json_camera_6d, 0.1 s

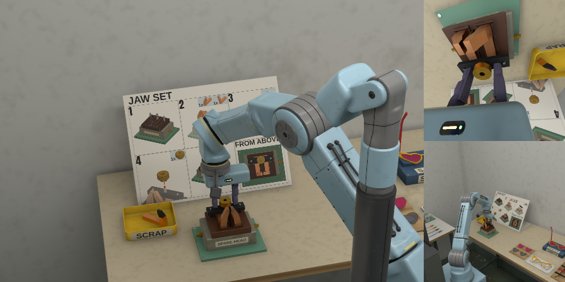R 13 145 1664, 4 87 49, -98 14 -17, 38. Base. Camera 1877, -4 -87 -50
{"arm": {"position": [0.013, 0.145, 1.664], "rotation": [0.213, 0.467, -0.859, -0.976, 0.141, -0.165], "gripper": 0.038}, "base": [0.000, 0.000, 0.000]}

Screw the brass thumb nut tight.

{"arm": {"position": [0.017, 0.149, 1.656], "rotation": [0.660, 0.345, -0.667, -0.750, 0.351, -0.560], "gripper": 0.038}, "base": [0.000, 0.000, 0.000]}
